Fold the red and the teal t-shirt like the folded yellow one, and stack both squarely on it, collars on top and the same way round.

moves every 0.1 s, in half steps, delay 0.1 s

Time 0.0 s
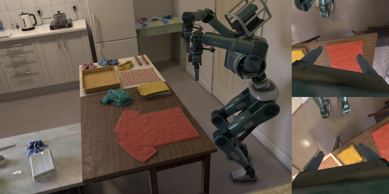C529 R558645672500600500487500401110e600604732 L558653578501600500487500401110e625611547

hold
B501501501
B504504504
B508509507
B513514511
B517519515
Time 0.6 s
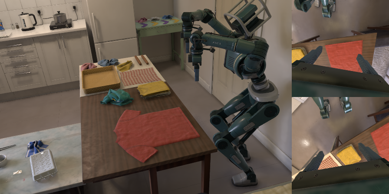C529 R555645669500600500488500401110e595604728 L557653574501600500489500401110e623611543

B520523519
B523527522
B526530524
B529533526
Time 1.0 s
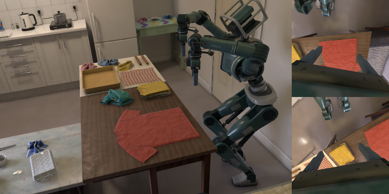C529 R545645654500600500494500400110e581604714 L552653559501600500495500400110e620611531

B531535528
B532537530
B533539531
B533539532
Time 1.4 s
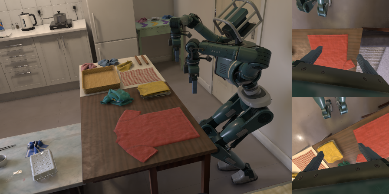C529 R531645630500600500502500400110e561604693 L546653536501600500503500400110e616611514

B533539532
B533538531
B533538530
B531536529
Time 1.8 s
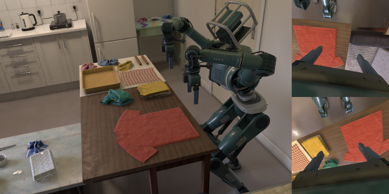C529 R519645603500600500512500401110e543604668 L542653511501600500513500401110e615611495

B529534527
B527531525
B524527522
B521523519
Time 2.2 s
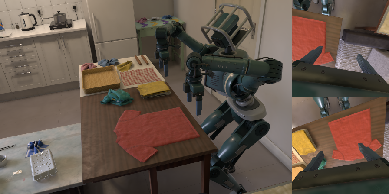C529 R510645579500600500520500402110e530604647 L541653489501600501520500402110e614611480

B517519516
B514516513
B510511509
B506506505
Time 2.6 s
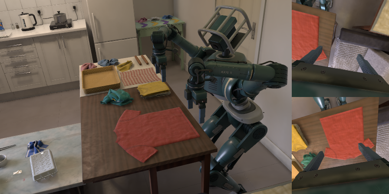C529 R506645565500600500524500403110e523604636 L541653477501600501525500403110e614611472

hold
hold
hold
hold
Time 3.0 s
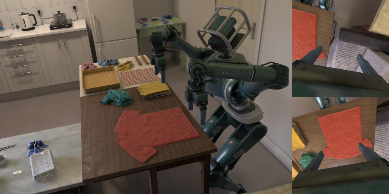C529 R506645564500600500524500403110e523604635 L541653476501600500525500403110e614611472

hold
R500494500e500494500 L500494500e500494500
R500480500e500480500 L500480500e500480500
R500462500e500464500 L500462500e500464500
R500450500e502456499 L500450500e501454502
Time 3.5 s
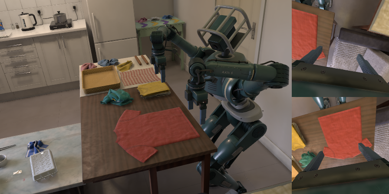C529 R505642564500600500524500403110e523600635 L541650475501600500525500403110e614607472

R500446500e503454497 L500446500e499452502
R500454500e502456499 L500454500e501456502
R500460500e500458500 L500458500e500458500
R500460500e498460501 L500460500e500460500
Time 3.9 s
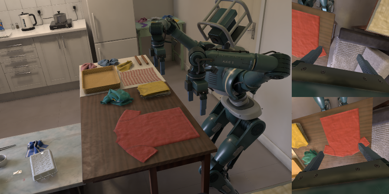C529 R505632564500600500525500403110e523591635 L541639475501600500525500403110e614597472

R500458500e498460501 L500458500e500458500
R500462500e499458502 L500464500e499460498
R500476500e497464503 L500476500e501468496
L500490500
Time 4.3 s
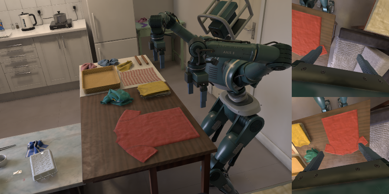C529 R505623564500600500524500403110e523582635 L541631475501600500525500403110e614589472

R500500500
hold
hold
hold
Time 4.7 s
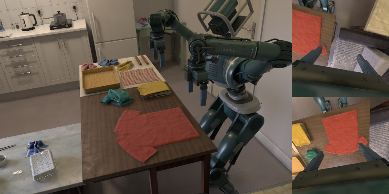C529 R505623564500600500524500403110e523582635 L541630475501600500525500403110e614589472

R486510510500500500495
R471520522500500500489
R459530532
R456534535500500500492
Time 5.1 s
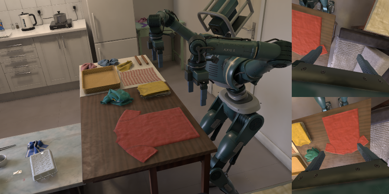C529 R502626567500600500525500403099e520584639 L541630475501600500525500403110e614589472

R452540538
R449544541500500500491
R446550544e482524534
R444556544500500500490e482526534
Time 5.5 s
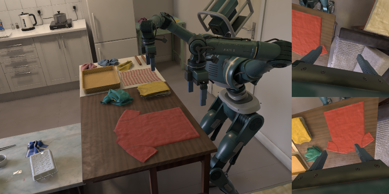C529 R491635575500600500524500403083e516590646 L541630475501600500525500403110e614589472

R442562545e480530532 L500500500
R442568545500500500488
R443572543
R445574540501500502487
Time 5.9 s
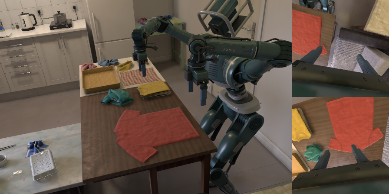C529 R479649585500600500525500403062e511597652 L541630476501600500525500403110e614588472

R448578539
R452582536500500500494
R457584531e486540510
R458586528500500500497e488540508
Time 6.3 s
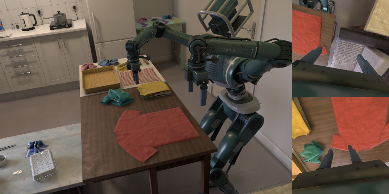C529 R468666593500600500525500403047e507606656 L541630476501600500525500403110e614589472

R462586527e487542506
R465588524e486546504
R468586521e487546499
R472584518498502501495e489544497
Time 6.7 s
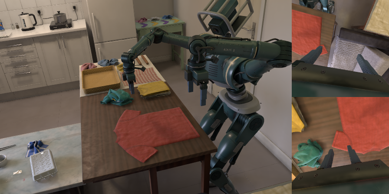C529 R460685598500600500525500403044e504616656 L541630476501600500525500403110e614588472

R475582515
R479578514
R484570511
R488564508501500502497
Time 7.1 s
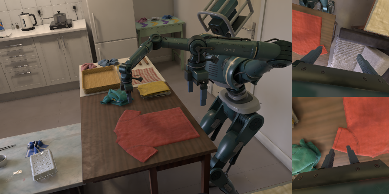C529 R455702602500600500524499403039e503625655 L541630476501600500525500403110e614589472

R489556505
R491546505500500500500
R495528504
hold
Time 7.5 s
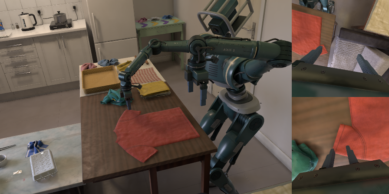C529 R453713603500600500524500403036e502632653 L541630476501600500525500403110e614589472

hold
hold
hold
L501500498501498502500
L503502495503494503500
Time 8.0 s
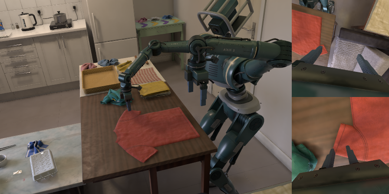C529 R453714603500600500524500403036e502632653 L541630476501600500525500403110e615589472

L504506493505490505500
L504508491506488507500
L504510491509484510500
L505510488511480511500
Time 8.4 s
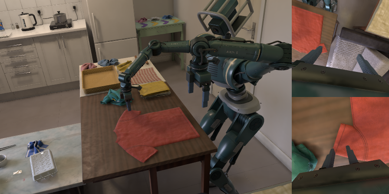C529 R453714603500600500524500403036e502632653 L542632474496600504532505406110e618593469

L505514488514478513500
L502518491516476514500
L498522494519474516500
L495524495523472515500e520570474
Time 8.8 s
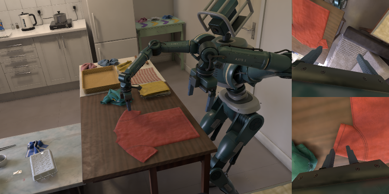C529 R453713603500600500524500403036e502632653 L542635472485598513547519414110e624603465

L490526501527472515500
L482526509529472515500
L476526519531474514500
L468524527533476514500
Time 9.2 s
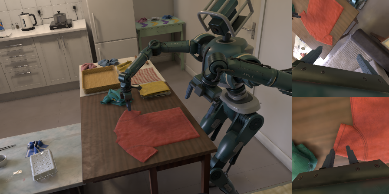C529 R453713603500600500524500403036e502631653 L539640473470591528560541431110e626620460

L461526538537478513500
L454530546539482508500e466598489
L449544555538488502500e455594496
L442560570536494494500e436588501
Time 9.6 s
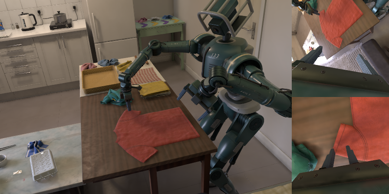C529 R453714603500600500524500403036e502632653 L531646481458579546565561455110e619641458

L440572583534502487500
L437576604529510484500
L441570624522516483500e403570525
L445560641516520483500e397554532
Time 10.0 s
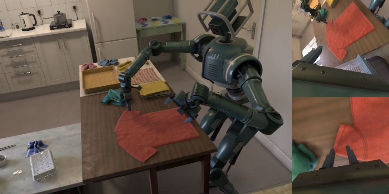C529 R453713603500600500524500403036e502632653 L518662501468570564570563467110e600659461

L453550654510522483500e391542540
L466542665504526484500e387530548
L481534671498528486500e386518554
L493528670492530488500e386504562
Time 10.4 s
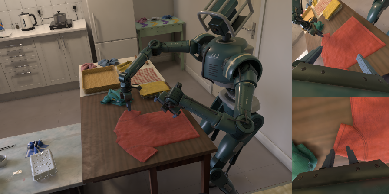C529 R453714603500600500524500403036e502632653 L509672535489569572571556458110e576665471

L506526664487530491500e392490567
L519526654482530495500e399480571
L531528643477530498500e407472575
L539530628473528501500e415462577
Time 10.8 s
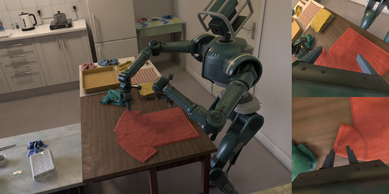C529 R453714603500600500524500403036e502632653 L511677569509577563562545436110e553662486

L543532613470526504500e426458578
L546536591469524507500e436456578
L543538575469522508500e446456577
L541540559470520510500e457454570
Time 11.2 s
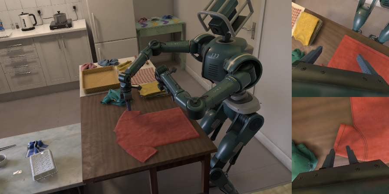C529 R453714603500600500524500403036e502632653 L521685591516589542547530417110e539652503

L538540548470518512500e465454568
L532538535473516514500e472454564
L525536524475514515500e479462560
L519532516477510515500e485464550
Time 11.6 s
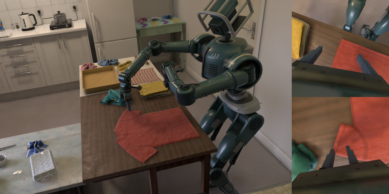C529 R453713603500600500524500403036e502631653 L528693601511597519534515407110e533643517

L517528508480508512500e489468542
L512524505482508511500e492476539
L509520502486508510500e495484535
L504514501489506507500e497486526
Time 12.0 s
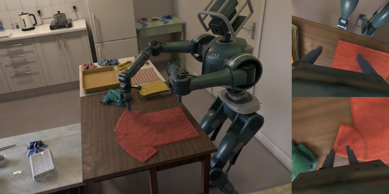C529 R453713603500600500524500403036e502631653 L531700602502600503526503403110e531637526

L502508499493502504500e498486515
L502504499
hold
hold
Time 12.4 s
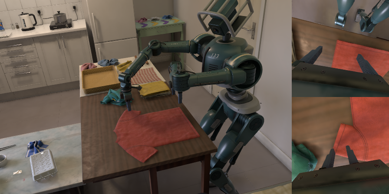C529 R453714603500600500524500403036e502632653 L532701602500600500525500403110e531636528

R500502500 L498508501500502500492
R500504500 L498516501500502500479
R500506500 L500522500
R500508500 L502526499500500500473
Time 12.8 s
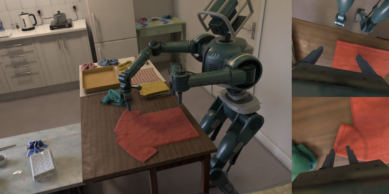C529 R453714603500600500524500403036e502632653 L531703602500600500524500403096e531637528

R500508500 L500530500
R500508500 L498532501501500502475
R498508499 L500534500
R498510499 L500534500500500500479
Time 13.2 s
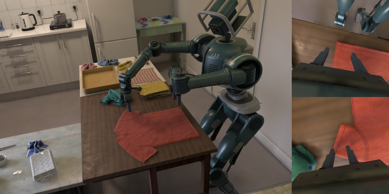C529 R453716603500600500524500403036e502633652 L531710602500600500524500403061e531641529

R500508500 L500532500
R502508501 L500528500500500500487
R501508502 L500522500
R500506500 L500518500
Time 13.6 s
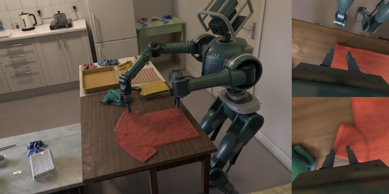C529 R453718603500600500524500403036e502634652 L532716602500600500524500403036e531644529

L500512500
L500504500
hold
hold
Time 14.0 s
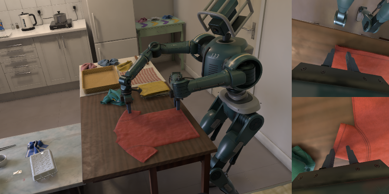C529 R453718603500600500524500403036e502634652 L531718602500600500524500403036e531645529

R500502500 L500500500
R500504500 L500504500
R500506500 L500506500
R500506500 L500506500
R500506500 L500506500
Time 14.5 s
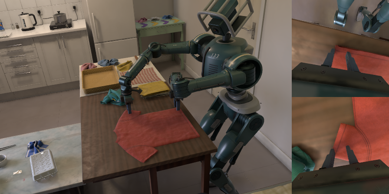C529 R453719603500600500524500403036e502635651 L531719602500600500524500403036e531646529

R500508500 L500506500
R500508500 L500506500
R500506500 L500506500
R500506500 L500506500
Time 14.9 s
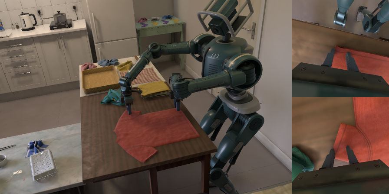C529 R453720603500600500524500403036e502636651 L532720602500600500524500403036e532647529

R500508500 L500506500
L500508500
hold
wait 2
R499508498500498500493 L499506498502500499493
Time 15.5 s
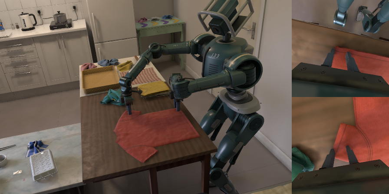C529 R453720603500600500524500403036e502636651 L532721602500600499524500403036e532647530

R501506496 L501506496
R501506496499500498490 L501506496502500499495
R503508495499500498497 L501506496
R503508495500500500497 L501504496500500500496
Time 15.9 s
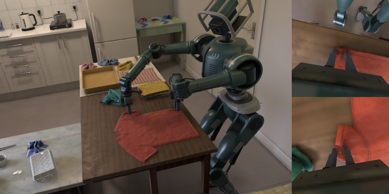C529 R453720602500600500525500403026e502636650 L532721602500600500524500403025e532647529

R503508495 L500506494
R504508493499500498490 L500506494500500500495
R502508493499500498496 L502506493
R502508493499500498497 L500506494502500499496
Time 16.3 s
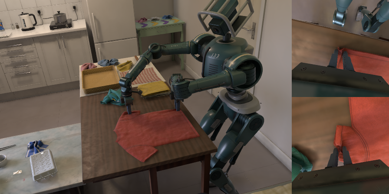C529 R453720601500600500524500403017e502636649 L532721601500600500524500403016e532647528

R503508495 L502506491
R505508495500500500496 L500506494500500500496
R504508493 L500506494
R503508495499500498497 L501506496500500500497
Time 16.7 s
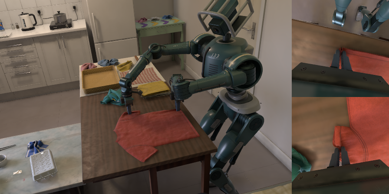C529 R453720600499600501524501403008e502636649 L532721599500600500524500403007e532647527

R503508495 L500506494
hold
L501506496
hold
L501506496500500500490
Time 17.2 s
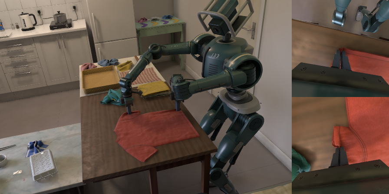C529 R453720600500600500524500403003e502636648 L532721599500600500524500403005e532647526

hold
hold
L499506498
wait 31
R501510498
hold
R503508497 L499508498
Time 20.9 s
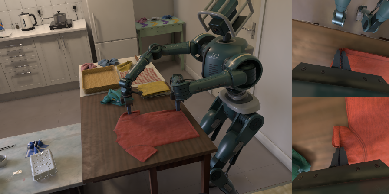C529 R453720599500600500524500403003e502636648 L532721599499600501524501403004e532647526

hold
R502508499 L499506498
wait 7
R502510499
hold
R502508499
hold
hold
hold
R501498498498500501500 L499502498
R503488497499500502500 L501500498
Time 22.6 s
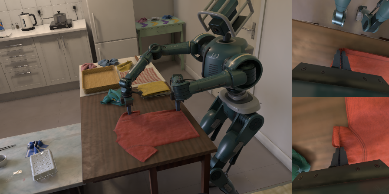C529 R454720599500600500524500403003e502636649 L532721599499600500524501403004e532647526

R503478495499500504500 L501496496499498498500
R502468493499500504500 L501492496
R503464489499500504500 L499490498
R505464486497498505500 L499488498
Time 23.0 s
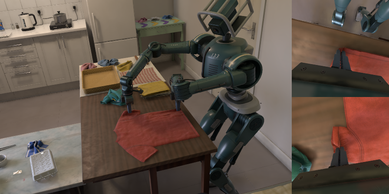C529 R454715598497600499524500403003e502632650 L533719598500600500524500403004e532646525

R504462484497500505500 L501488496
R503462482498500507500 L500488494
R507464479500500506500 L502488493
R506468478500500506500 L502488493
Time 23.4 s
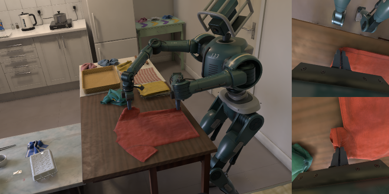C529 R455707594493600498525500403003e502627651 L532717597500600500525500403004e532644524

R507472473498500507500 L502490493500498500500
R509474471496500509500 L502490491502498501500
R508476469498500509500 L504490491504500501500
R509478466498500509500 L503490489504500501500
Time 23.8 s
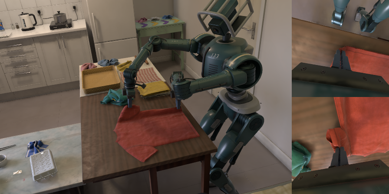C529 R457701589487599496525500403003e503623650 L533714596500600501525501403004e532643521

R510480462498500507500 L503492487504500501500
R510484462498500507500 L503492487504500501500
R510486462498500509500 L505494486504500501500
R510488462498500507500e503484474 L505494486504500501500
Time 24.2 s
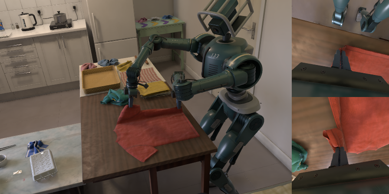C529 R459697581481598495525500403003e503620646 L534712593499600505525505403004e533643516

R509490464498500507500 L503496487
R508494467498500507500 L501496489502500501500
R507496471 L503498489502500501500
R506496476499500502500 L504498491
